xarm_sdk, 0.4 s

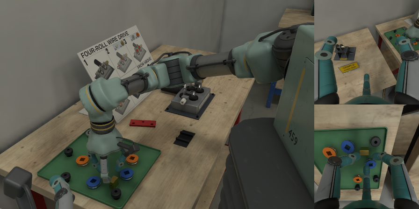R 480 -218 64, 0 0 -100, 82 57 0, 35, tips 0 -26 146, 21 12 146, -22 13 146. L 503 146 304, 69 -55 -47, -42 -84 35, 142, tips 0 82 147, 71 -41 147, -71 -41 147. Base. Camera 319 345 624, 4 -86 -51, -100 -5 0
right.set_servo_cartesian([479.5, -218.2, 63.6, -179.9, -0.1, 125.0])
right.set_gripper_position(208)
right.move_thumb(0.0, -26.1, 146.1)
right.move_index(21.5, 12.4, 145.8)
right.move_middle(-22.0, 12.7, 146.0)
left.set_servo_cartesian([503.2, 146.3, 304.4, 143.6, -54.1, 4.1])
left.set_gripper_position(850)
left.move_thumb(0.0, 82.0, 146.6)
left.move_index(71.1, -41.0, 146.5)
left.move_middle(-71.1, -41.0, 146.5)
base.move(0.0, 0.0, 0.0)

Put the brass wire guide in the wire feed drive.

right.set_servo_cartesian([474.6, -223.9, 62.2, -179.9, -0.1, 124.9])
right.set_gripper_position(223)
right.move_thumb(0.0, -26.4, 146.8)
right.move_index(23.4, 13.1, 146.8)
right.move_middle(-22.8, 13.5, 147.0)
left.set_servo_cartesian([503.4, 146.2, 304.3, 143.6, -54.1, 4.1])
base.move(0.2, 0.0, 0.0)
